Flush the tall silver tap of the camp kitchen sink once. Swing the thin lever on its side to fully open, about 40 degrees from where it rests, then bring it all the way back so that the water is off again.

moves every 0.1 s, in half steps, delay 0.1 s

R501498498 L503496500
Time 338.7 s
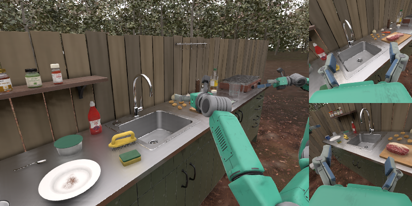C517 R675561533401512507511544589116e807586524 L537549438482507598598495519116e559586312

B502501503
B507504512
B514508524
B521512536
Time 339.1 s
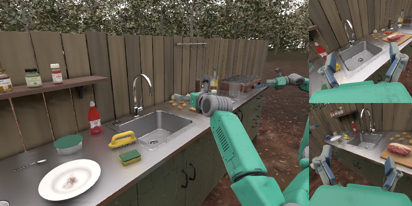C517 R669561534401511503508544589116e800586529 L534548434478507597597496522116e560586309

B527516546
L493502492 B533519556
B537522565
R498496496 B541525572
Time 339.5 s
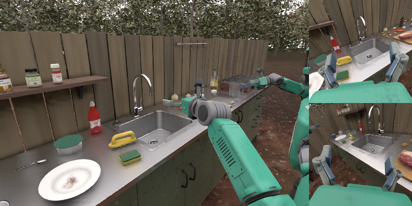C517 R635561533401512488494544590116e766586550 L517549414464507593593495537116e563587294

B544527578
B545528581
B546529582
B546529581
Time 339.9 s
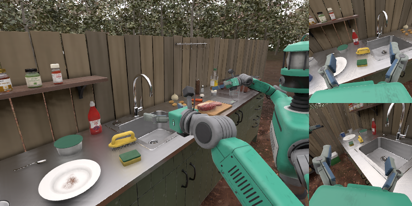C517 R588561524407512466474544586116e711586569 L500549380443507582582495557116e572587274

B544527578
B540525573
B537522565
L507494500 B533519558
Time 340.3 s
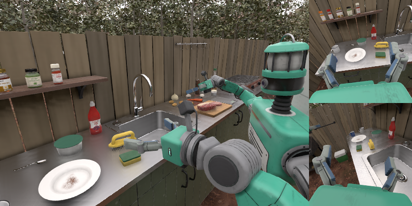C517 R546561504416512447456544579116e658586575 L491549345427507568568495573116e583587257

B527516548
B520512537
B514508525
B507504513
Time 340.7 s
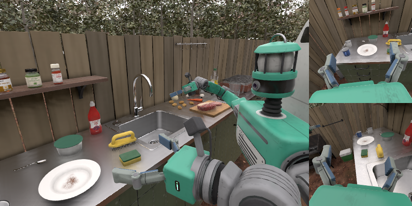C517 R527561491422512438448544573116e633586574 L489549327421507560560495580116e590587251

hold
R505498506
hold
hold
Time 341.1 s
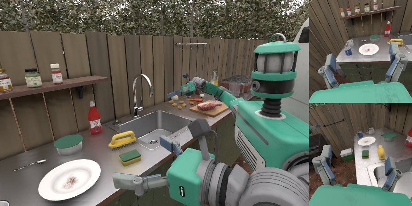C517 R526561490423512437447544573116e628587574 L490549325420507559559495581116e592586249

hold
hold
hold
hold
R496498529506506499488
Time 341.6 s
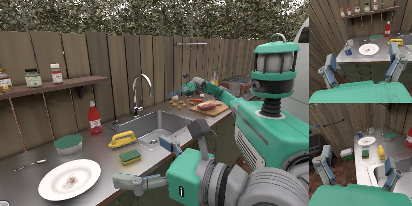C517 R526561490423512437447544573116e628586574 L489549325420507559559495581116e592586249

R491498560512512497475
R485500588519516494500
R480500605523518492463e513510499 Le500500500
R479502613524520490500e510502500
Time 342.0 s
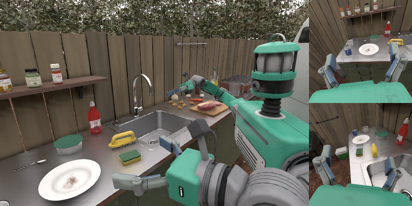C517 R523561503419520445455537581101e630590574 L489549325420507559559495581116e592586249

R476504614523520489478
R477502612523520489500
R475504613522520487487
R475504613521520485500
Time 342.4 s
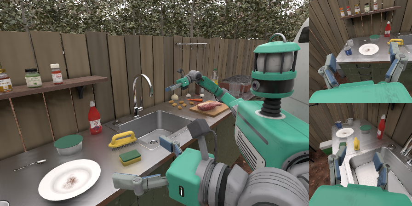C517 R518562527414534461469526591063e631589574 L489549325420507559559495581116e592586249

R473506612519518487488
R470508612519516487500
R469510611519516484492
R467510610517516483500
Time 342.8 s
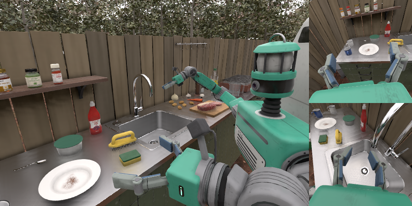C517 R513564550415547476482516597038e628585574 L489549326420507559559495581116e592586249

R465512608516516485500
R462516606516516485500
R459520604513514485500
R452526599512512487500
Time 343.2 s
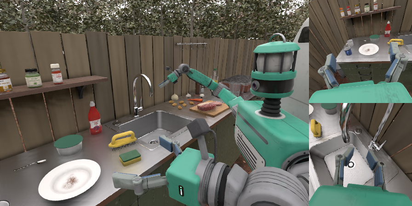C517 R506567570419557488492509599034e624579573 L489549326420507559559495581116e592586249

R447532593511512488500
R439540580510510490500
R434546566507508490500
R446542540
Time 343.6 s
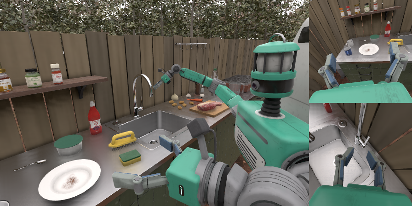C517 R494576591425566499500502600034e610568570 L490549326420507559559495581116e592587249

R463528517504504498500
R483512503
hold
hold
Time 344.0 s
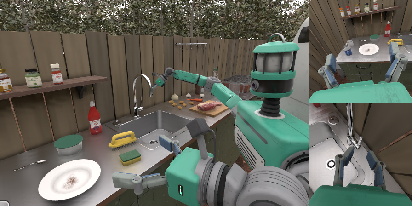C517 R487581595426567501502500600034e605566569 L489549326420507559559495581116e592587249

R501496498
R498500499
R481514499
R461530499499498502500
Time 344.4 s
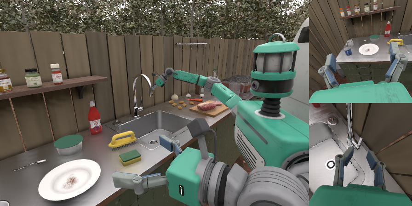C517 R486582595426567501502500600034e604566569 L490549326420507559559495581116e592587249

R441546499
R434552499502498501500
R440550498
R450540498
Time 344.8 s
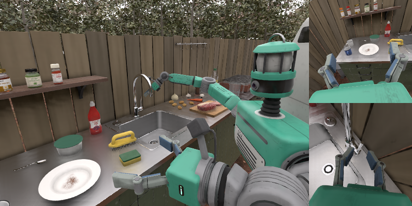C517 R475591596426567500501500600034e595566566 L489549326420507559559495581116e592587249

R467526498
R480514497
R494504498
hold
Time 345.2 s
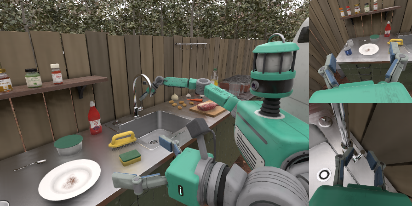C517 R467598596426567500500500600034e586568563 L489549326420507559559495581116e592587249

hold
R503496500500500500465
hold
hold
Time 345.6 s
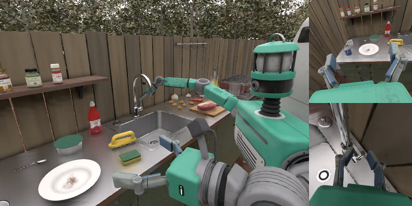C517 R467598596426567500500500600034e586568563 L489549326420507559559495581116e592587249

hold
hold
hold
hold
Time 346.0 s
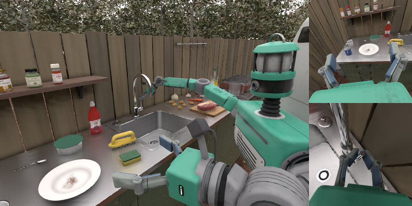C517 R467598596426567500501500600012e586568563 L489549326420507559559495581116e592587249

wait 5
R504492495
hold
hold
hold
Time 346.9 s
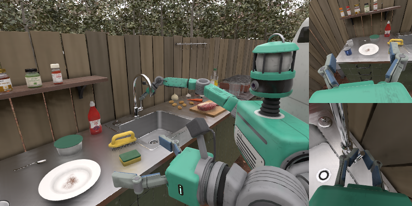C517 R467598596426567500501500600012e586568563 L489549326420507559559495581116e592587249

R511492491504500505500
R517492483507500508500
R527496477510500510500
R530498472511500513500
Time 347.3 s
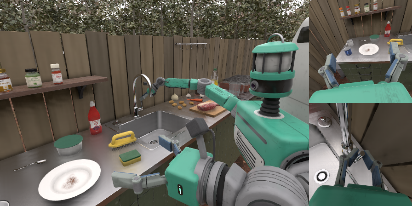C517 R468598594423564503501496600012e590568565 L489549326420507559559495581116e592587249

R532502469512500514500
R532506469512498514500
R531510471512498514500
R530512472511498513500
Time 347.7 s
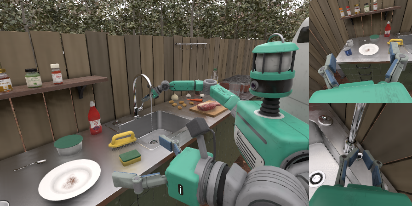C517 R473600590417554510502485599012e601570569 L489549326420507559559495581116e592587249

R525512476507500510500
R520510480504500508500
R516506485502498504500
hold
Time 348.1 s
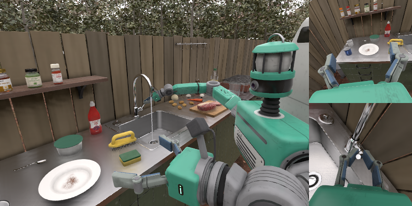C517 R476603587412546514504478598013e609574572 L489549326420507559559495581116e592587249

hold
hold
hold
R506496495495500494500
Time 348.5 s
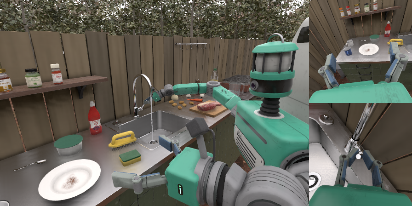C517 R476603587412546513503478598012e609574572 L489549326420507559559495581116e592587249

R500490500490500490500
R491482509488500486500
R483476517485500487500
R477474525483500485500
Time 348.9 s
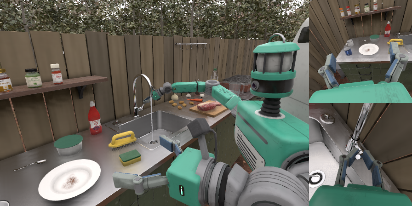C517 R474601588417555509502486599013e603571570 L490549326420507559559495581116e592587249

R473476527485500484500
R472480529486500485500
R472484529488500486500
R477490525488500489500
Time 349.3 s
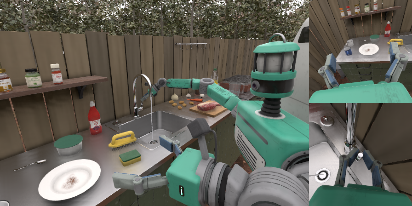C517 R470598593423564502500497600012e594568566 L490549325420507559559495581116e592587249

R481492519493502492500
R489494512497502498500
hold
hold
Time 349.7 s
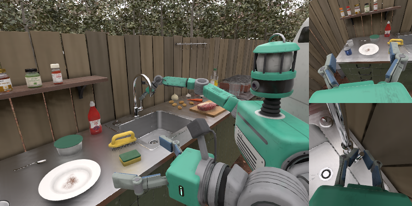C517 R467598596427569498500503600012e583567562 L490549326420507559559495581116e592587249

hold
hold
R498494503502500501522
hold
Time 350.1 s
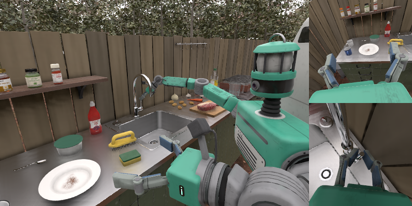C517 R467598596427569498500503600012e583567562 L490549326420507559559495581116e592587249

hold
hold
hold
hold
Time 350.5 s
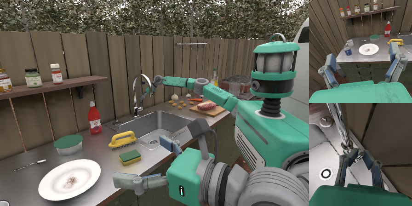C517 R467598596428569498500503600012e583567562 L490549325420507559559495581116e592587249

hold
hold
hold
hold
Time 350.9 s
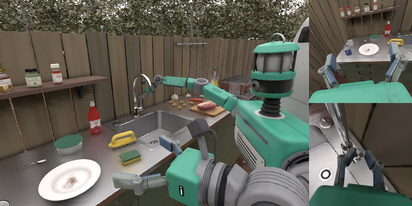C517 R466597596427569498500502600034e582567561 L489549326420507559559495581116e592587249

R507494500
R523478499
R543460499500500500512
R566438501
